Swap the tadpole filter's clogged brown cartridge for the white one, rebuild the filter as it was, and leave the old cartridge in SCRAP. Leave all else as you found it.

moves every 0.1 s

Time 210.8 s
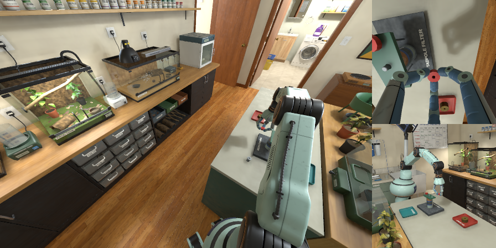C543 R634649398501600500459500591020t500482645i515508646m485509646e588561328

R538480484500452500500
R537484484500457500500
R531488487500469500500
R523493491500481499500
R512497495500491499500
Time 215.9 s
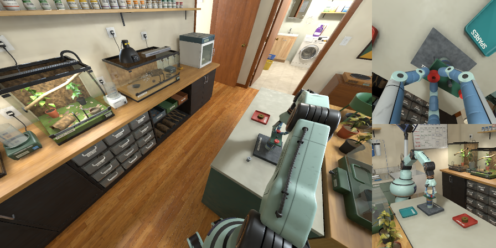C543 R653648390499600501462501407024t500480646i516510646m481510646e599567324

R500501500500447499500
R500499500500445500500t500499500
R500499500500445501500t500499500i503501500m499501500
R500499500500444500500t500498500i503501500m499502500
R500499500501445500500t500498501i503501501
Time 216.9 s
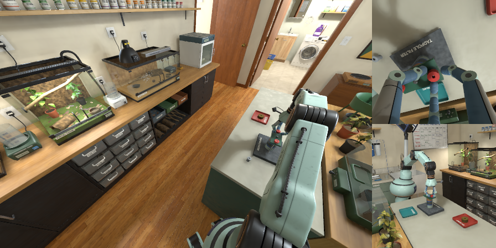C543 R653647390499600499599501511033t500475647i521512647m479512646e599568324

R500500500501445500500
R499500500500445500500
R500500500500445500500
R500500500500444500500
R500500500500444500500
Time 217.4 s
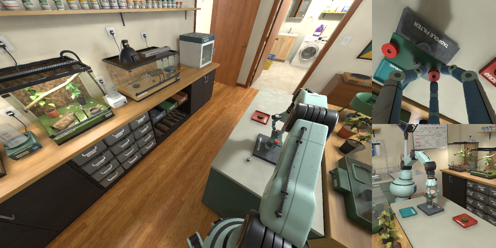C543 R653647390501600499540501592033t500475647i521512647m479512646e598567324

R500500500500444500500
R500500500500445500500
R500500500500445500500
R500500500500445500500
R500500500500444501500
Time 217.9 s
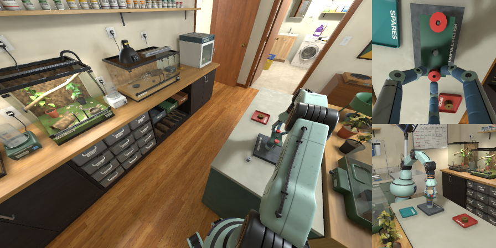C543 R653647390501600500441501580033t500475647i521512647m479512646e598566324

R500500500500445501500
R500500500501445500500
R500500500501445500500
R500500499500445500500
R500500500500445500500
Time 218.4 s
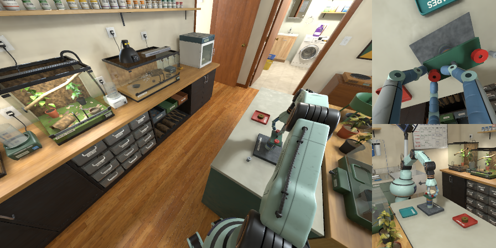C543 R653647390500600500401500489033t500475647i521512647m479512646e598566324

R500500500501448500500t500505500i495498500m504498500
R500500500501466500500
R500500500500485500500t500505500i495497500m504498500
Rt500505500i495497500m504497500
R500500500t500505500i499499500m504497500
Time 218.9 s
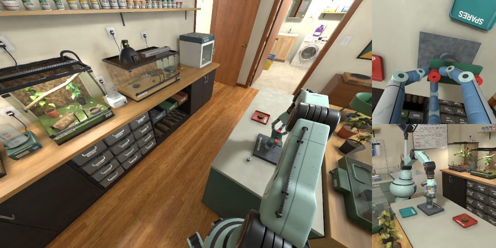C543 R653647390500600501420500440024t500481647i517510647m482510647e598566324

Rt500503499i495497498m504498499
Rt500508496i488492493m511494494
R500500500500504500500t500511494i484490491m515492491
R500500500500523500500
R500500500500544500500i485492492
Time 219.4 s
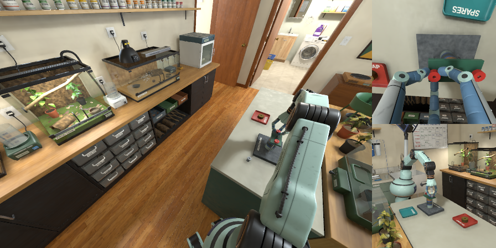C543 R653648390500600501408500461020t500483646i516508647m485510646e598566324

R500499500500553500500t500511494i484492491m513491492
R500499500500555500500t500513494i481492490m514490492
R500500500499555500500t500514493i480491489m516489490
R500499500499555500500t500515493i479490488m517488489
R500499500500555500500
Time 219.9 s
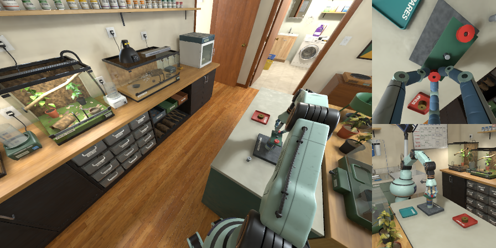C543 R653648390501600500420501559020t500483646i516509646m485510646e598566324

R500500500500555500500
R500499500499556500500
R500499501499556500500
R500500501500555500500
R501500500500555499500
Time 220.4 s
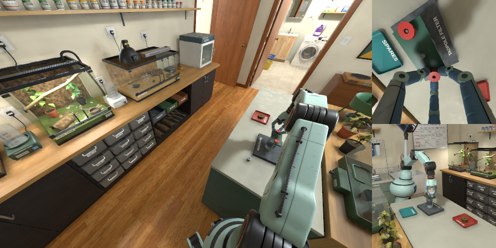C543 R653648390500600499511501599020t500482646i516508646m485509646e598567324

R501499500500556500500
R501500500500556500500
R501500500500556500500t500515492i478491488m516488490
R500499500499556500500
R501500500499556500500
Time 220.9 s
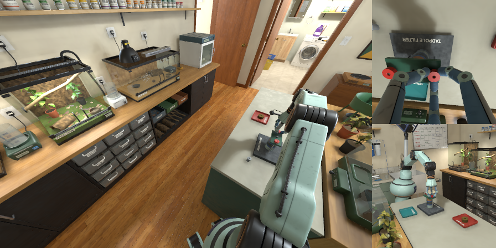C543 R653648390499600499592501540020t500482646i515508646m484509646e599568324

R501500500500555500500
R501499500500556500500
R500499500499556500500
R500500500499556500500
R500500500500555499500
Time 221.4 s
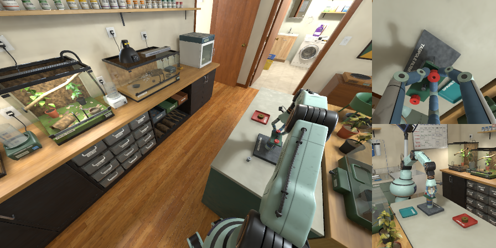C543 R653648390499600500580501440020t500482646i515509646m484508646e599568324

R500499499500555499500
R500500500500555500500
R500500500500555500500
R500499500499556500500i481490488m519490489
R500500500499556500500
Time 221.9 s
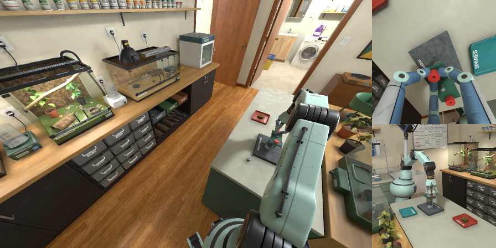C543 R653648390499600500489500401020t500483646i515509646m484509646e599567324

R500500500500552500500t500512495i485492492m514492493
R500499500500535500500t500504499i494497498m505496498
R500499500500511500500t500499500i500501500m499500500
R500500500500481500500t500497500i502502500m497501500
R500500500500457500500t500495499i503503499m495501499
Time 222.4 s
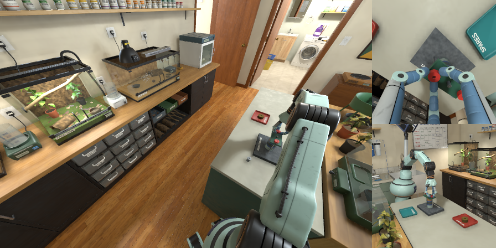C543 R653648390500600501471501404025t500480646i517511647m481510646e599566324

R500500500500447500500
R500500500500445500500t500497500i504502500m498501500
R500500500501444500500m499501501
R500500500501444501500t500498501m500501501
R500500500500445500500i501500500
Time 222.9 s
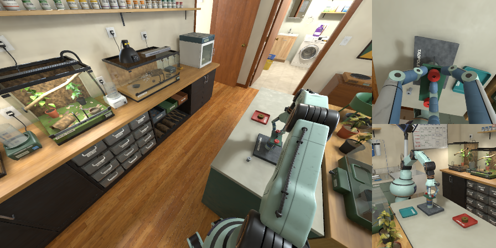C543 R653648390499600500568501426033t500476646i521513646m478512647e599567324

R501500500500445500500m500501500
R500500500500445500500
R500501500500445500500i501500500
R500500500501445500500
R500500500500444501500
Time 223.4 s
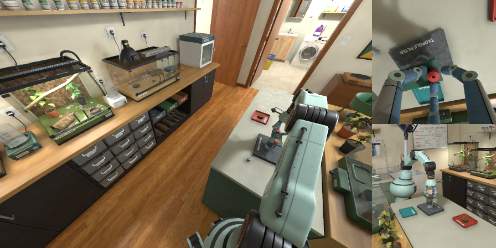C543 R653648390500600499598500522034t500475647i522513646m478512647e599567324

R500500500500444500500
R499500500500445500500
R499499500500445500500
R500500500500445500500
R500500500501445500500
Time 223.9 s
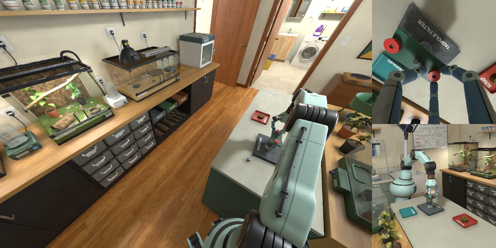C543 R653648390501600499530501595034t500475647i522513646m478512647e598567324

R500500500501445501500
R500500500500445500500
R500500500500445500500
R500500500500445500500
R500500500500444500500
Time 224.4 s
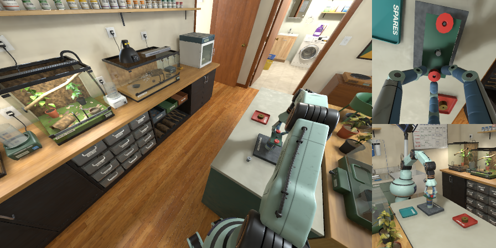C543 R653648390501600500433501574034t500475647i522513646m478512647e598566324

R500500500500445500500
R500500500501445500500
R500500500501445500500
R500500500500444500500
R500500500500444500500
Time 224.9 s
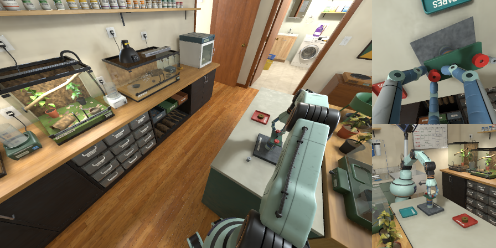C543 R653648390500600501402500479034t500475647i522513646m478512647e598566324

R500500500501448500500t500505500i496498500m504498500
R500500500501466500500
R500500500500485500500t500505500i496498500m504498500
Rt500505500i496497500m504497500
Rt500505500i496497500m504497500
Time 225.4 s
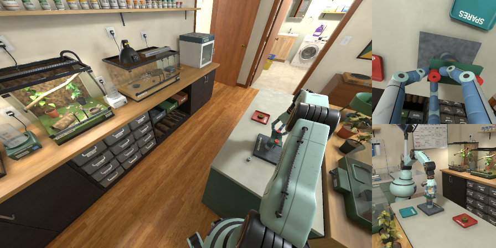C543 R653648390500600501420500440024t500481647i518510647m483510647e598566324

Rt500501500i500499500m501500500
Rt500506497i492495496m508496496
R500500500500504500500t500512493i485491491m516491491
R500500500500523500500t500517491i480489488m521488487
R500500500500544500500m520489488
R500499500500553500500t500515493m518488489
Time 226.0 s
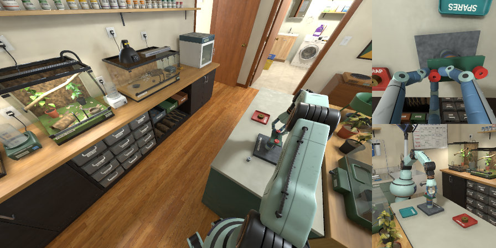C543 R653648390500600501404500471020t500483646i517509646m485510646e598566324

R500499500499555500500
R500499500499555500500i480491489
R500499500500555500500
R500499500500556500500
R500499500499556500500
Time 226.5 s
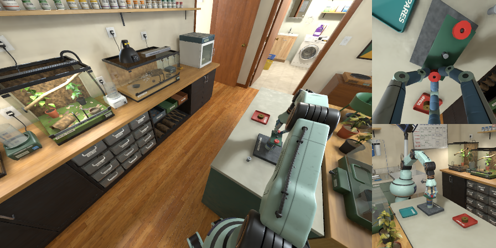C543 R653648390501600500426500567020t500483646i517509646m485510646e598566324

R500499500499556500500
R500499500500555500500m516487489
R500500500500555500500
R500500500499555500500
R500499501499556500500
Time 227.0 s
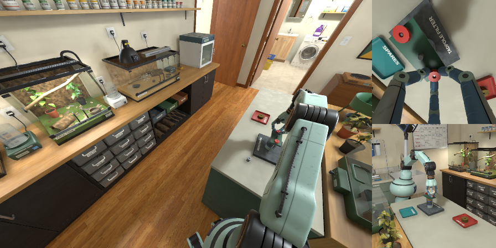C543 R653648390500600499522501598020t500483646i517509646m485509646e599567325

R500499501500555500500
R500499500500556500500i480492489
R501500500500556500500
R501500500500555499500
R501499500500556499500
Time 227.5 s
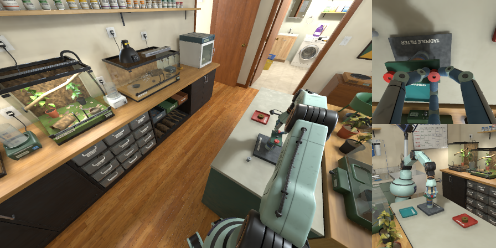C543 R653648390500600499595501530020t500482646i516509646m485508646e599567324

R501499501500556500500
R501500500500556500500
R501500500500555500500
R501499500500556500500
R501499500499555500500
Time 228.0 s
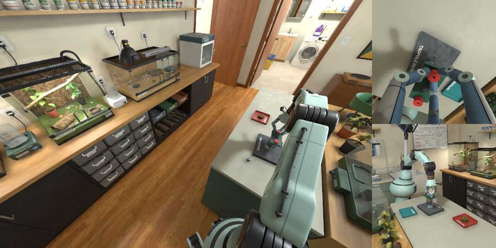C543 R653648390499600500574501432020t500482646i515509646m484508646e599567324

R501500500499555500500
R500500500500556500500
R500499500500556499500
R500499500499556500500
R500500500499552500500t500512494i487493493m514491492
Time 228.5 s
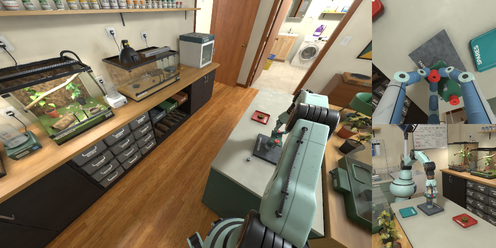C543 R653648390499600501478501402020t500483646i515510646m484509646e599567324

R500500500500534500500t500504498i495497498m505497498
R500499500500511500500t500499500i501500500m499500500
R500499500500481500500t500496500i502501500m497501500
R500500500500457500500t500495500i503503500m496502500
R500500500500446500500t500494500i505502500m496503500
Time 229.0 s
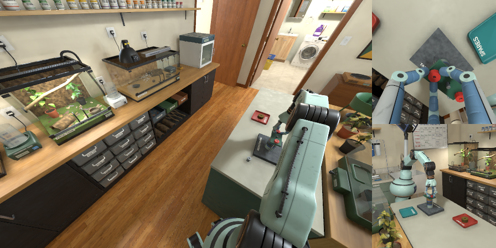C543 R653648390499600501479501402026t500479646i518511646m481510646e599567324

R500500499500444500500
R500500500501444500500i502500500m499501500
R500500500501445500500
R500500500500444500500
R500500500500445500500
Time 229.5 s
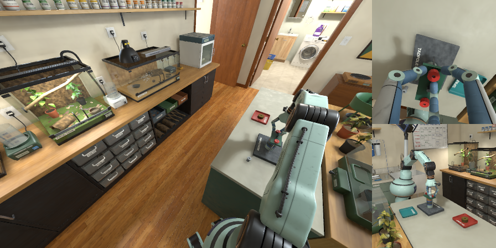C543 R653648390499600500575500434034t500475646i521512646m478512646e599567324

R500500500500445500500
R500500500500445500500
R500500500500444501500
R500500500500444501500
R500500500501445500500
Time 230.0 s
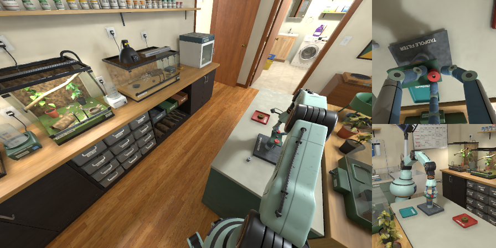C543 R653648390500600499595501532034t500475646i521512646m478512646e599568325

R500500500501445500500
R500500500500445500500
R500500500500444500500
R500500500500444500500
R500500500500444500500
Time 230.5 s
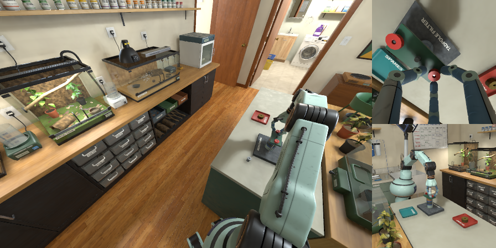C543 R653648390501600499520501598034t500475646i521512646m478512646e598567324

R500500500500444500500
R500500500500445500500
R500500500500445500500
R499500500500445500500
R499500500501445500500
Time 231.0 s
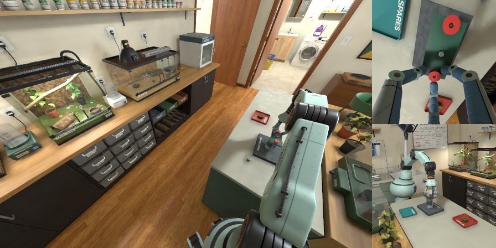C543 R653648390501600500425501567034t500475646i521512646m478512646e598566324

R500500500501444500500
R501499500500445500500
R500500500500445500500
R500500500500445500500
R500499500500448500500t500505500i497498500m504498500
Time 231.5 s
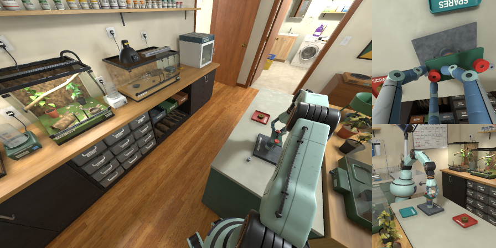C543 R653648390501600501405501468034t500475646i521512646m478512646e598566324

R500500500500466500500
R500500500500485500500t500505500i497498500m504498500
Rt500505500i496498500m504498500
Rt500505500m504498500
Rt500500499i496498500m501500500
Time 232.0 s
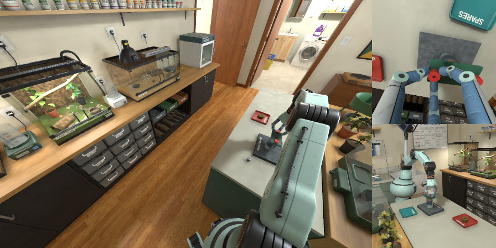C543 R653648390500600501420501440023t500481647i517510647m482510647e598566324

Rt500504498i496498498m505497497
R500501500500504500500t500510495i489493494m513493493
R500500500500523500500t500515493i484490490m518489489
R500500500500544500500i484491491
R500500500500554500500i483492490m517489490
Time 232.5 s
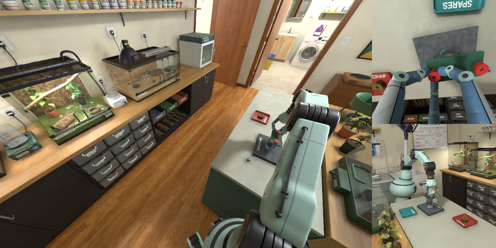C543 R653648390501600501402501481020t500483646i517508646m485510646e598566324

R500499500500555500500t500515493i480491489m518488489
R500499500500555500500m518487489
R500500500500555500500
R500500500499555500500
R500499500499556500500
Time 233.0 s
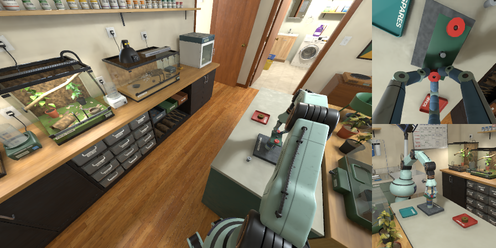C543 R653648390501600500434501575020t500483646i516508646m485510646e598566324

R500500500500555500500
R500500500500555500500
R501500500500555500500i480492489m516487490
R501500501500555500500
R500500500500555500500
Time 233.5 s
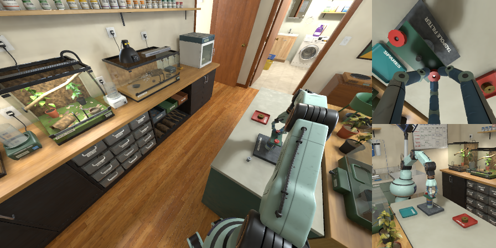C543 R653648390501600499532500595020t500482646i516508646m485509646e599567324

R501500500499556500500
R501500500499555500500
R501500500500555500500
R501500500500555500500
R501500500500556500500
